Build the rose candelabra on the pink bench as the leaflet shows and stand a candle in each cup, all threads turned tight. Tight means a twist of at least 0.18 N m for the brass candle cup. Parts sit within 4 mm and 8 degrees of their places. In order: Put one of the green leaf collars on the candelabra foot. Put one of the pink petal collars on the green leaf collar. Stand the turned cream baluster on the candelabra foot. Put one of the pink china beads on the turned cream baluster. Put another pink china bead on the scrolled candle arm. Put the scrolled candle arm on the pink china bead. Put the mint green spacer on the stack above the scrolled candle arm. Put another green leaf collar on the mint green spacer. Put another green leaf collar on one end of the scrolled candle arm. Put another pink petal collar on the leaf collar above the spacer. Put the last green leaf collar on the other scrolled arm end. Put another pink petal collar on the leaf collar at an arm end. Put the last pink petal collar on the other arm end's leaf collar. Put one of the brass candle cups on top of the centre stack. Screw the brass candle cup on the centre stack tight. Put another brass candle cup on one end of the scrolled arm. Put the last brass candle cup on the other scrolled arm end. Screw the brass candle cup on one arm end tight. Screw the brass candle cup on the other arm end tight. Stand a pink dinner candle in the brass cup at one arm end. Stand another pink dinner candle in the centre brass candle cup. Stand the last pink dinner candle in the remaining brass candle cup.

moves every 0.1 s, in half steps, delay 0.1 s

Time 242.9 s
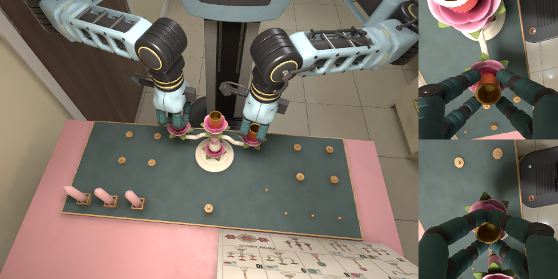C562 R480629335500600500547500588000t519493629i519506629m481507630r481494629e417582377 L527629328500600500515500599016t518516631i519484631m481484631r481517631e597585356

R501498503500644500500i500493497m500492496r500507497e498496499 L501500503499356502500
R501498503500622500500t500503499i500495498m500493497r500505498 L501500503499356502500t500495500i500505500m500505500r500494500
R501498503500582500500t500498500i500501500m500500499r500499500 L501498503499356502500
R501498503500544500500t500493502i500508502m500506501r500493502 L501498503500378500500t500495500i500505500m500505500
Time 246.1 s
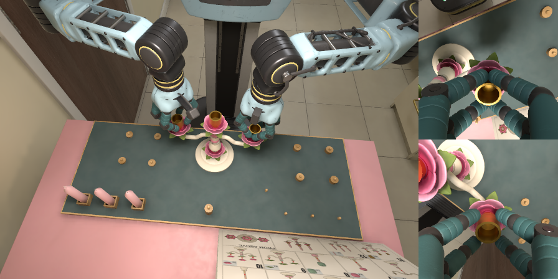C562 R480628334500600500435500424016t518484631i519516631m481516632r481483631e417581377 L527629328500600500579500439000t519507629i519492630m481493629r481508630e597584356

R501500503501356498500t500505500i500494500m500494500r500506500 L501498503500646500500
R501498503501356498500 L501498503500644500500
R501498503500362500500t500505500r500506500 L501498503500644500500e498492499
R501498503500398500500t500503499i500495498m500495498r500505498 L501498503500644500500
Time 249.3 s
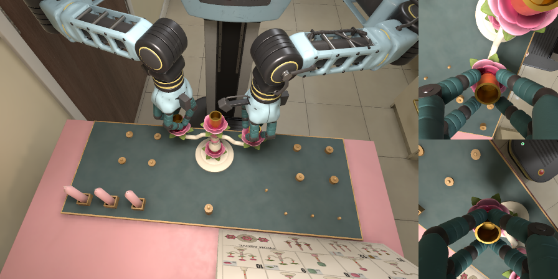C562 R480629335500600500584500554000t519492630i519507630m481508630r481492630e417582377 L527629328500600500464500593016t519516631i519484631m481484631r481516631e597585356

R499498502500562500500t500499500i500501500m500501500r500499500 L501500503500362500500i500505500m500505500r500495500
R499498502500530500500t500497500i500503500m500504500r500497500 L501498503500398500500t500497499i500503499m500503499r500497499
R501498503500516500500t500495500i500505500m500505500r500495500 L501500503500440500500t500494498i500508497m500508497r500492497
L501500503500474500500t500491496i500511495m500512495r500488495
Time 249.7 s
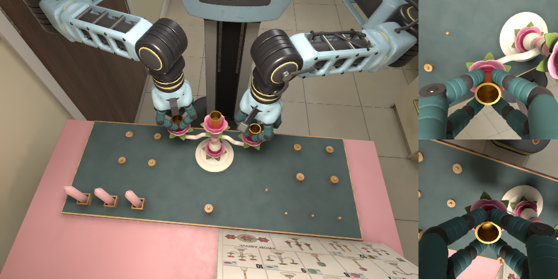C562 R480629335500600500598500519003t519490630i519509630m481510630r481491630e417581377 L527629328500600500412500547005t519510631i519489631m481489631r481511631e597586356

Rm500503500 Lt500494498i500508497m500508497r500492497
L501498503t500497499i500504499m500505498r500497499
Ri500502500m500502500r500499500 Lt500498499i500503499m500504499
Rt499498501i500503501r500498501 Lt500499499i500502499m500503499
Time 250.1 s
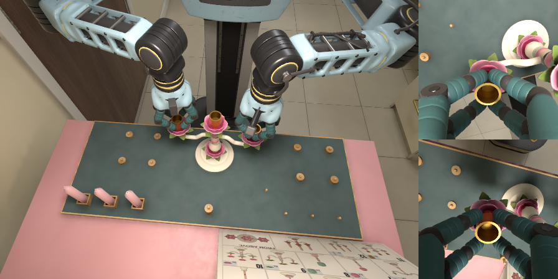C562 R480629335500600500599500516011t519486630i519513630m481514631r481487630e417581377 L527629328500600500409500540000t519508630i519491630m481491630r481507630e597586356

Rm500502501r500498501 Lt499498499i500503499
R499498502500476500500r500498501 L501498503498498499500r500499500
R499498502500432500500t500499500 L501500503498494499500r500498499e498492499
R501498503500390500500i500501500m500501500 L501500503500518500500
R501500503500366500500r500499500 L501500503500564500500
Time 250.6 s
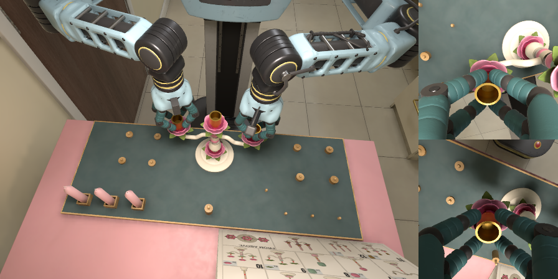C562 R480629335500600500589500545014t518485631i519515631m481515631r481485631e417581377 L527629328500600500409500541000t519508630i519491630m481491630r481508630e597586356

R501500503500358500500 L501500503500608500500
R502500501500356500500 L501500503500634500500
R502500501500354500500 L501500503500642500500
R501500503500354500500 L501500503500644500500e498494499
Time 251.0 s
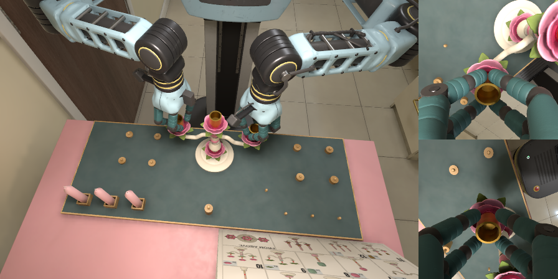C562 R480629334500600500528500596015t518484631i519516631m481516631r481484631e417582377 L527629328500600500454500589000t519507630i519491630m481491630r481508630e597586356

R501500503500356500500 L502498501500622500500t500499500i500501500m500501500r500499500
R501498503500356500500e501496498 L502498501500582500500t500501500i500499500m500499500r500500501
R501498503500356500500 L501498503500544500500t500502500i500498500m500498500r500502500
R501498503498356499500 L501498503500520500500t500505500i500496500m500495500r500504500
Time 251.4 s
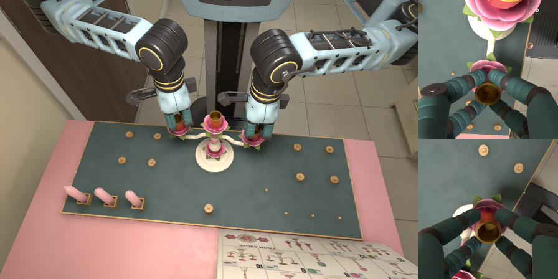C562 R480629335500600500447499585015t518484631i519516631m481516631r481484631e417582377 L527629328500600500508500600002t519508630i519490631m481490630r481509631e597585356

R501500503498356499500 L501498503500486500500t500507500i500494500m500494500r500506500
R499500502500356500500 L499498502500436500500t500508500i500494500m500493500r500507500
R499500502500356500500 L499500502500392500500t500504500m500496500r500504500
R501500503500356500500 L502500501500366500500i500498500m500499500r500502500e500500500
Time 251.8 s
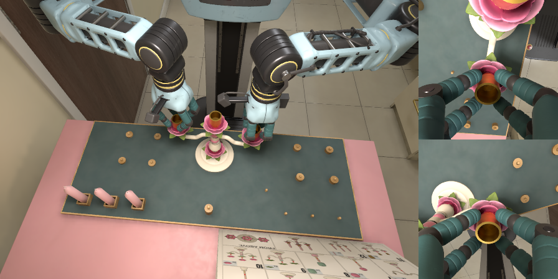C562 R480629335500600500402500518015t518484631i519516631m481516631r481484631e417582377 L527629328500600500483500599016t519516630i519484631m481484630r481515631e597585356

R501500503500356500500 L502502501500358500500t500497501i500504501m500503501r500496501
R501498503500354500500 L502500501499356502500r500496501
R501498503500354500500e501494498 L501500503499378502500t500496500i500504500m500504500
R502498501500356500500 L501500503500418500500t500495500i500506500m500505500r500495500
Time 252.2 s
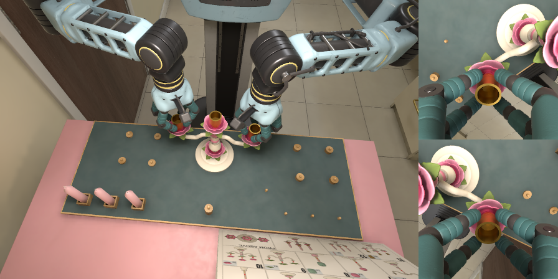C562 R480629335500600500421500439015t518484631i519516631m481516631r481484631e417582377 L527629328500600500417500556010t519513631i519487631m481486631r481512631e597586356

R502500501500356500500 L501502503500460500500t500495500i500506500m500505500r500494500
R500500500500356500500 Lt500495500m500505500r500494500
R499500502500356500500t500504500i500495500m500495500r500505500 L501500503500496500500t499500500i500506500m500501500r500494500
R501500503500356500500 Lt500495498i500508496m500508497r500492496
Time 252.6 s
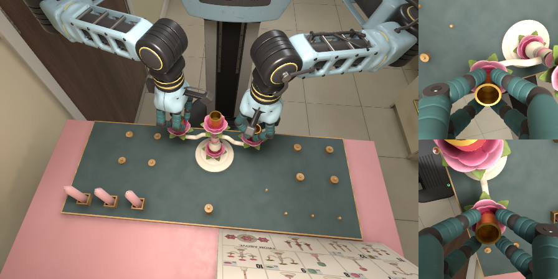C562 R480629334500600500502500400012t518486631i519514631m481514631r481486631e417582378 L527630328500600500409500541003t519510631i519491632m481489632r481508632e597586356

R501500503500378500500m500495500 Lt500487493i500521488m500520489r500480488
R501500503502418501500t500504500i500495500m500495500r500505500 Lt500479488i500530479m500531480r500470479
R501500503502456501500t500504500i500495500m500495500r500505500 Lt499479488i500532478m500531479r500469478
R501500503500480500500t500504500m500495500r500501500 Lt499484491i500529480m500526482
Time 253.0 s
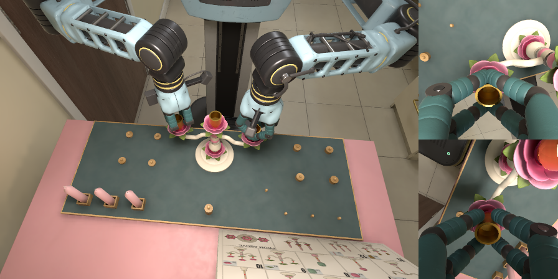C562 R480629334500600500546500411004t519490631i519510631m481510631r481489632e417582377 L527630328500600500409500540000t520502628i519496630m481497628r481503629e597586356

R501500503500514500500t500504501i500501500m500494500 Lr500472480
R501500503500564500500t500505500r500499499
R501500503500608500500t500504498i500493497m500493497r500508497
R501500503500634500500t500512493i500479490m500481489r500521490
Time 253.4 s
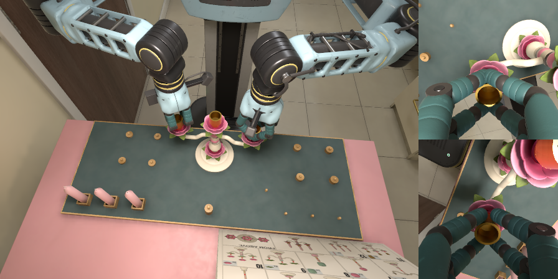C562 R480629334500600500522500402001t519493632i519510631m481508632r481489631e417582377 L527630328500600500409500541000t520502628i519495630m481498628r481504630e597586356

R501500503498642499500t500518488i500469481m500470479r500531481e501494498 L499496502500498500500i500530478
R501498503498644499500t499520487i500468478m500468476r500532478 L499498502500494500500r500471479
R502498504498644499500i500470479m500470478r500530479 L499498504500518500500
R502496504500644500500t499515491i500472480m500474481r500528481 L499498504500564500500m500525483
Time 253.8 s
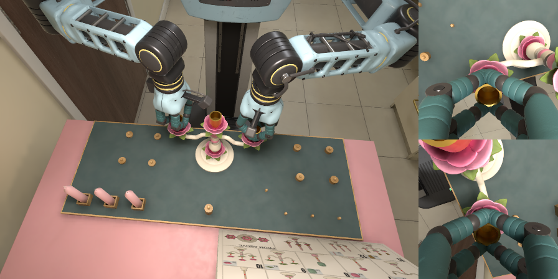C562 R480630335500600500435500424000t520498627i519504630m481501628r481495629e417582378 L527630328500600500410500544000t520501627i519494631m481498628r481504630e597586356

R502496501500644500500 L499498504500608500500i500531478e500496500
R502496501500646500500 L499498504500634500500
R502496501499636502500r500529480 L499498504500644500500
R503498502499620502500 L499498504500646500500
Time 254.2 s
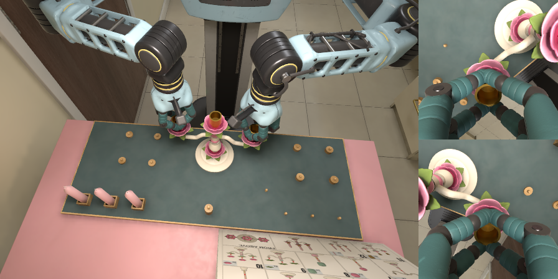C562 R480630335500600500401500486000t520499627i519505630m481500628r481495630e417582378 L527630328500600500453500588000t520500627i519494631m481498628r481504630e597586356

R503498502500604500500r500529479 L499498504500646500500e498492499
R503498502500596500500t498514492 L501498503500646500500r500470478
R502498501500592500500 L499498504500646500500i500532477
R502498501500592500500 L499498504500646500500
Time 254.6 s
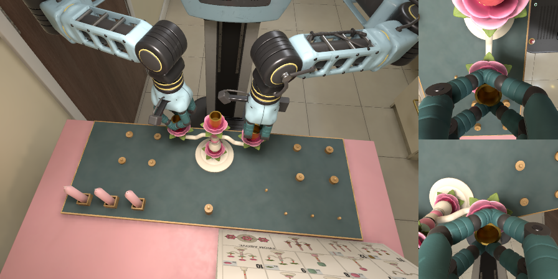C562 R480630335500600500410500543000t520499627i519505631m481500628r481494630e417582378 L527630328500600500534500594000t520500627i519493631m481499628r481505630e597585357

R502498501500592500500i500470478 L499498504500638500500
R501498503500592500500 L499498504500624500500
R501498503500592500500 L499500504501610498500e494496498
R501496503500592500500 L501500503501602498500
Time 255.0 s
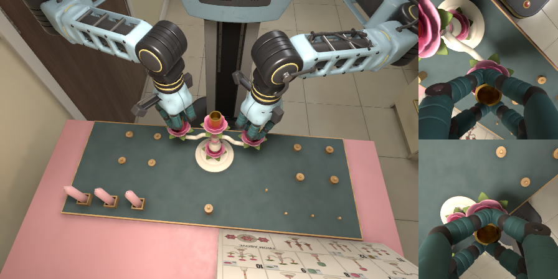C562 R480630334500600500444500583000t520499627i519506631m481500628r481494630e417582378 L527630328499600500588501547000t520500627i519492632m481499628r481505631e597585357

R501496503500592500500 L501498503498598499500
R501498503499592502500 L501498503500596500500
R501498503499576502500 L501498503500596500500r500468477
R501498503500548500500i500468477 L501498503500596500500
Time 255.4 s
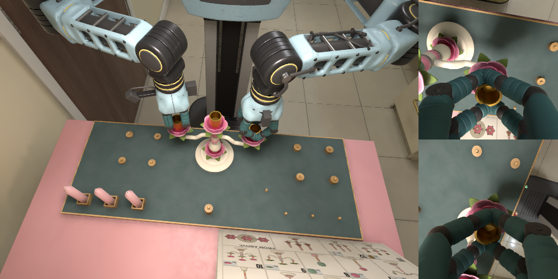C562 R480630335500600500492500600000t520499627i519507631m481500628r481494631e417582377 L527630328500600500600500492000t520500627i519493632m481500627r481506631e597585357

L501498503498596499500e498496499
L502498504498596499500
Rr500531478 L502498504498580499500
L502498504500550500500
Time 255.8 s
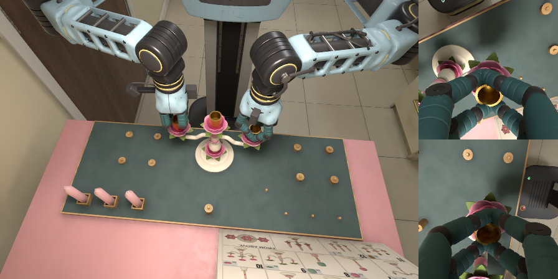C562 R480630335500600501501499600000t520499627i519507631m481501628r481494631e417583377 L527630328500600500579500439000t520499626i519493632m481501627r481508632e597584356

Lr500466475
Lr500465475
Li500534476
hold
R501496503499506502500 L501496503500506500500
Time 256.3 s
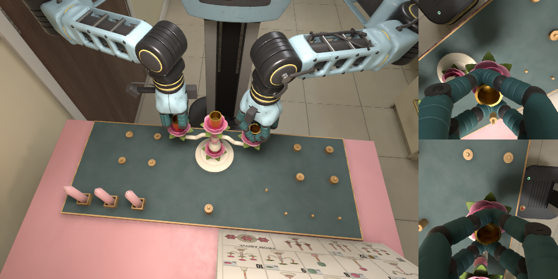C562 R480630335500600501501499600000t520499627i519507631m481501628r481493631e417583377 L527630328500600500576500435000t520498626i519491632m481501627r481509632e597584356

R501496503499536502500 L501496503500536500500
R501496503499564502500e501492498 L501496503498564499500
R501496503498560499500 L502498504498560499500i500535475
R501498503498538499500 L502496504498538499500
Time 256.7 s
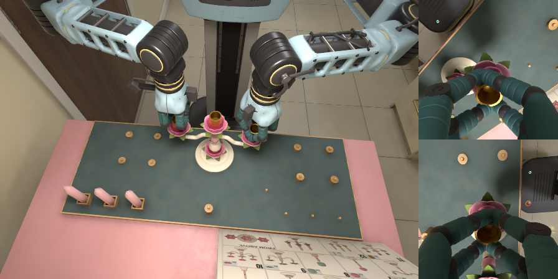C562 R480630335500600500528500596000t520499627i519507631m481502629r481494631e417582377 L526630328500600500555500416000t521498626i519491632m481502626r481509632e597584356

hold
hold
hold
Rr500529479
hold
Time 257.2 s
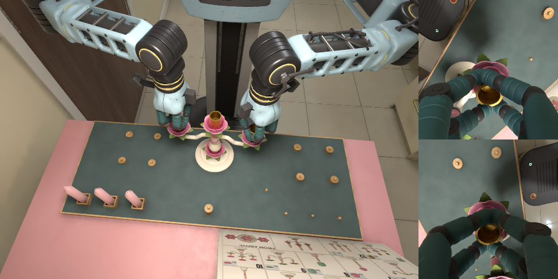C562 R480630334500600500532500595000t520499627i519507631m481502629r481495630e417582378 L526630328500600500552500414000t521498626i519491632m481502626r481509632e597584356

R501498503500506500500 L503498502500506500500
R501496503500536500500 L503498502500534500500e498492499
R501498503500564500500 L503496502500562500500
R501498503500562500500 L502496504500560500500
Rm500471480
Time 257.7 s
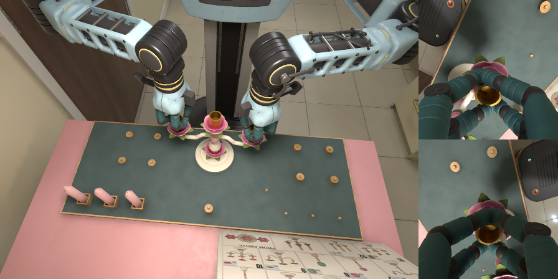C562 R480630335500600500551500586000t520498627i519507631m481504629r481495630e417582378 L527630328500600500533500406000t521498626i519491632m481502626r481509632e597584356

Rr500527480
hold
Rm500470479 L502498504500502500500
hold
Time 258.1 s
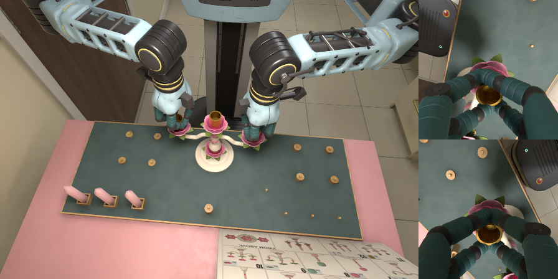C562 R480630335500600500559500581000t520498627i519506631m481505630r481497629e417582378 L527630328500600500523500403000t521498626i519491632m481502626r481509632e597583356

Rr500526481
R502498501500520500500 L502498504500520500500
R502498501500554500500 L502498504500552500500
R502498501500568500500 L502498504500566500500
R502498501499552502500m500468478 L503498502500550500500
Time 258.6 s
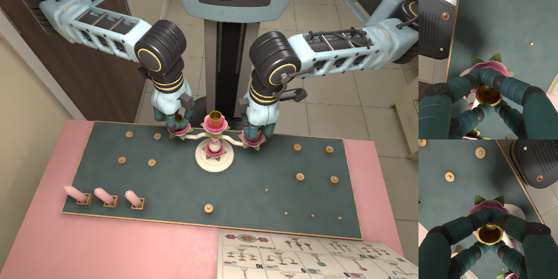C562 R480630335501600500571500571000t520498627i519506631m481506631r481497629e417582378 L527630328500600500508500400000t521498626i519491632m481502626r481509632e597584356

R502498501 L502498501
L500498500500508500500
hold
hold
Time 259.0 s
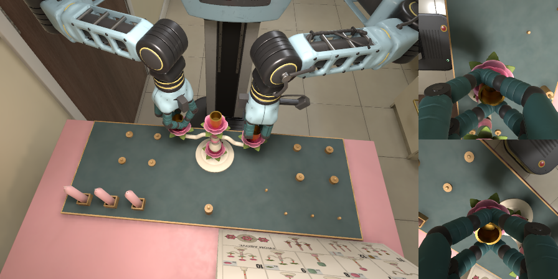C562 R480629335500600500581500559000t520498627i519507631m481507631r481497629e417582378 L527630328500600500492500400000t521498626i519491632m481502626r481509632e597584356

R498498499500536500500 L501498503500536500500
R498498499500566500500 L501498503500564500500
R498498499500564500500 L501500503500564500500
R498498499500540500500
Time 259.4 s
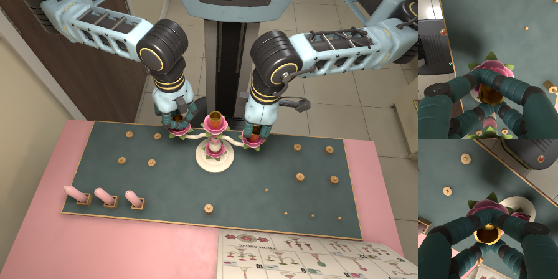C562 R480630335500600500591500541000t520499627i519505631m481506631r481498629e417582378 L527630328500600500472500404000t521498626i519491632m481503626r481509632e597584357

R500498500
Rr500523483
Lm500519486
Ri500471478
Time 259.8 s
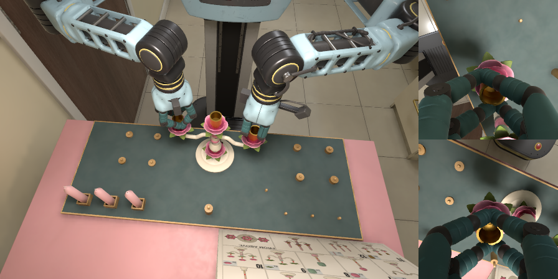C562 R480630335500600501595500531000t520498627i519504631m481507632r481500628e417582378 L527630328500600500462500407000t521497626i519491632m481503626r481510633e598584357

Rm500467476 L496500502500522500500
L496500502500554500500e498492499
Re501494498 L496500502500568500500
L496500502501552498500
hold
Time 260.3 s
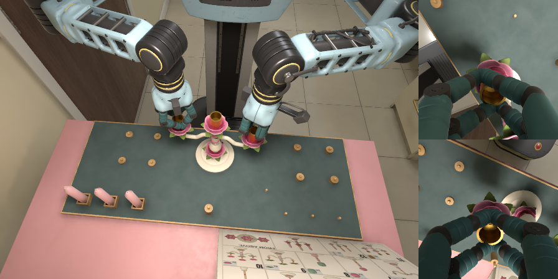C562 R480630335500600501595500531000t520498627i519504631m481508632r481500628e417582378 L528630328499600500440499420000t522497625i519490632m481503625r481510633e598583357

hold
hold
hold
L492502504498538499500
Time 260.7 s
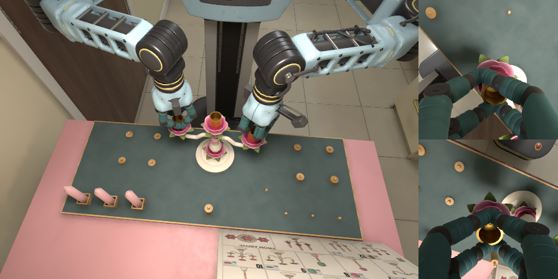C562 R480630335500600501595500530000t520498627i519505631m481508632r481500628e417582378 L528630328500600500435500424000t522497625i519490632m481503626r481510633e598583357

L492500504498566499500
L492502504500566500500
Lm500520486
hold
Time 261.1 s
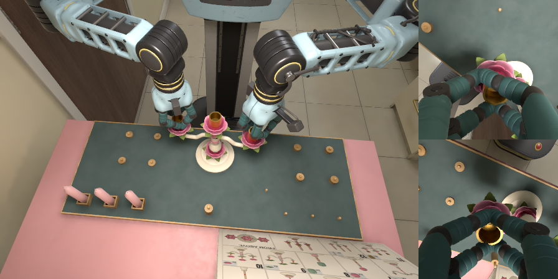C562 R480630335500600501595500530000t520498627i519504630m481508632r481500628e417582378 L528630328500600500417500444000t522496625i519490633m481503626r481509632e598583357

hold
Li500537474
Lr500463474
L488502504500506500500t498493496i500534478m500517488r500466478
L488502504500508500500t499503501i500520489m500504497r500481489
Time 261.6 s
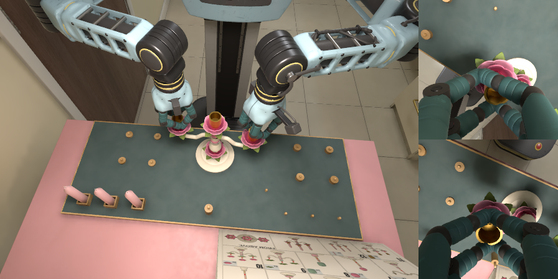C562 R480630335499600501595500530000t520498627i519504630m481508632r481499628e417582378 L528630328500600500415500448000t522496625i519490633m481503626r481510633e598583357

L488502504500512500500t499515505i500502497m500487504r500499497
L488502504500514500500t499519505i500495498m500482505r500506498
L488502504500488500500t498523507m500483505
Rm500466476 L488502504500440500500t498527508i500497499r500505499
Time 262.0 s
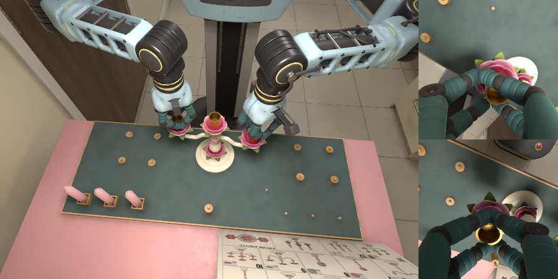C562 R480630335499600501595500530000t520498627i519504630m481508632r481499628e417582378 L529629327500600500413500450000t522498624i519485631m481489630r481513631e598583357

L487502505500394500500t497530509r500504500
L485502504500368500500t497531508r500504500
L485504504502358501500t496528506e492500497
L486506503503356499500t496522504r500504500
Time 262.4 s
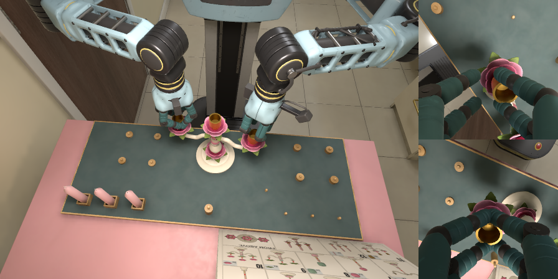C562 R480629335500600501595500530000t520499627i519506631m481506631r481500628e417582378 L528629328499600499472499404025t520525632i519484631m481484631r481515630e598583357

L490508500503356499500t497500501i500504499m500503499r500498500
L495506497503354499500t499483497i500512496m500512496r500490497
Ri500468477 L502502497502354501500t500470491i500523489m500523489r500483492
L507500497502352501500t500470487i500528483m500528483r500483489e500500500
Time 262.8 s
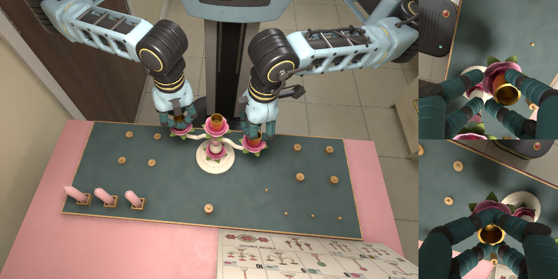C562 R480630335500600501595500530000t520500626i519506631m481507632r481501627e417582377 L526630328500600500542500409007t519517631i519493628m481489630r481498623e597584356

L507500500502352501500t500482493i500516492m500521489r500495498
L509502501500352500500t500495499i500503499m500515494r500503503
L510502500500352500500t500507504i500485507m500496502r500524511
L510504500500352500500i500486506r500530512e500504500
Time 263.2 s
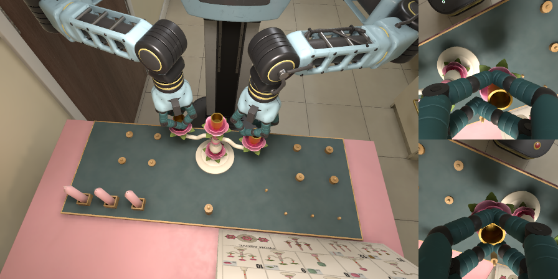C562 R480629335501600500595499530000t519500626i519506631m481508632r481502627e417581377 L525629328500600499598500479002t518511630i519494628m481484632r481493620e597584356

L511504498502350501500t500500502i500496504m500505500r500515511e500504500
L513504499503350499500i500501501r500513511e506498502
L513508499503372499500i500504500e506502502
Rm500465475 L511510498501414498500t500495500i500504500m500505498r500514511e500502500
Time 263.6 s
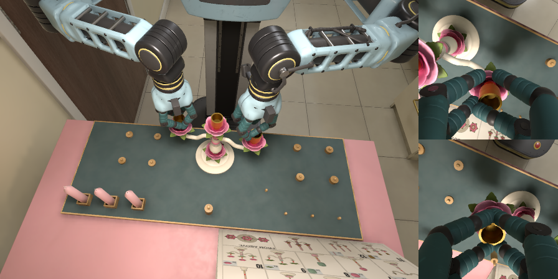C562 R480629335501600500595499530000t519500626i519507631m481508632r481502627e417582377 L526628328499600499588501548004t518510631i519491631m481480634r481489620e597583356

Rm500466476 L510512500501452498500t500496500i500504500m500507497r500515511e502510501
L510512500503474499500t500496500i500504500e502510501
L509512501503504499500t500499499i500502499m500513496r500515510e500504500
L509512501503544499500t500492496i500512494m500525491r500507506
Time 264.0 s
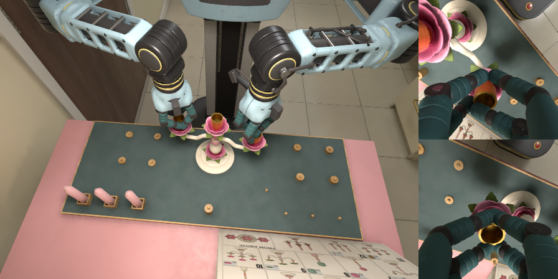C562 R480629335500600500595499530000t519500626i519507631m481509632r481502627e417581377 L526628328499600499577501564000t518507631i519493631m481477634r481488619e597584356

Rm500465475 L509512501501582498500t500485491i500523485m500536483r500498500
L506512502502604497500t500483490i500525483m500539480r500495498
L505512503504592498500t500490495i500516491m500529488r500502504
L503510507504560498500t500498499i500505497m500516494r500510509
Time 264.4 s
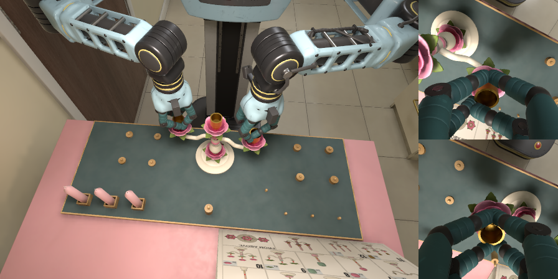C562 R480630334500600500595500530000t519500626i519506631m481509632r481501627e417581378 L527629327500600498598501519000t518505629i519495630m481482632r481488619e597584356

Lt500502500i500499499m500510497r500515510
Lt500502500
Lm500509497r500514510
Lt500497499i500506498m500515495r500509508
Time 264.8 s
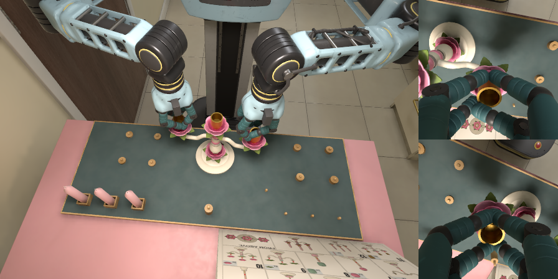C562 R480629334500600500595500530000t519500626i519506631m481509632r481501627e417581378 L527629327499600499600501507000t518508630i519493629m481482632r481489619e597584356

L500510507503506499500t500488494i500518490m500527487r500499502
L500510507501534498500t500481489i500528481m500537478r500490495
L500510507501562498500t500487493i500520488m500530485r500496500
L500510507501558498500t500494497i500510495m500520492r500504505
L502510508502536497500t500501501i500500499m500510497r500512509
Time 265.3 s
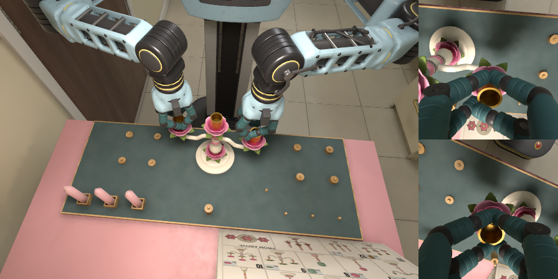C562 R480630334500600500595500530000t519500626i519506631m481509632r481501627e417581378 L527629327499600499598501482000t518506629i519496628m481483632r481489619e597584357

Lt500503501i500497501m500507498r500514509
Lr500514509
L501510506m500507498
L501510506503500499500t500492496i500511494m500519492r500504504
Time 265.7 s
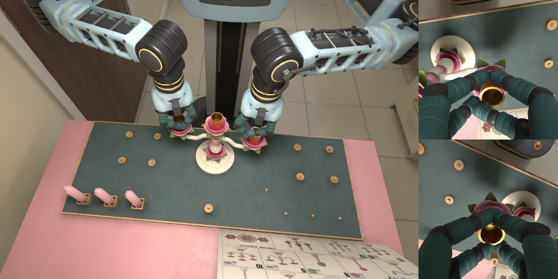C562 R480629334500600500595500530000t519500626i519506631m481509632r481501627e417581378 L527629327500600499597500477000t518509630i519493629m481483633r481491619e597584356

Lt500484491i500523485m500530483r500494497
Lt500481488i500527481m500535478r500490493
L503508507501500498500t500489494i500517490m500526486r500497500
L503508507501506498500t500496498i500508496m500516493r500505505
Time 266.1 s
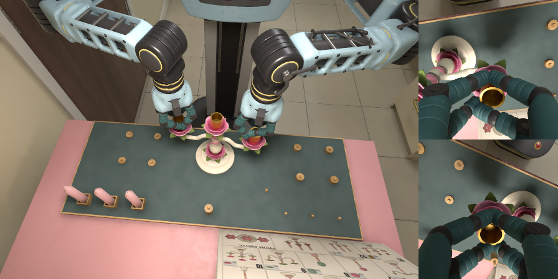C562 R480630334500600500595500530000t519500626i519506631m481508632r481501627e417581378 L526629327499600499597501476000t518506628i519496627m481485632r481491618e597584356

L503508507501534498500t500503501i500498501m500506498r500513509
L503508507501562498500t500504502i500496502m500504499r500514510e500498500
L503508507501560498500r500513509
Lt500498499i500503498m500509497r500508507
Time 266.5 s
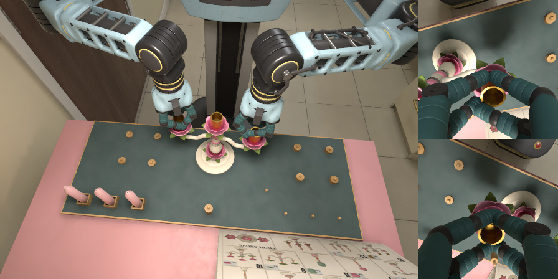C562 R480629334500600500595500530000t519500626i519506631m481507632r481501627e417581378 L527629327499600499590500457000t518509629i519493629m481485632r481493619e597583356

Lt500488494i500517490m500522489r500496500
Lt500480488i500528481m500532479r500486492
Lt500482490i500525483m500532480r500485493
hold
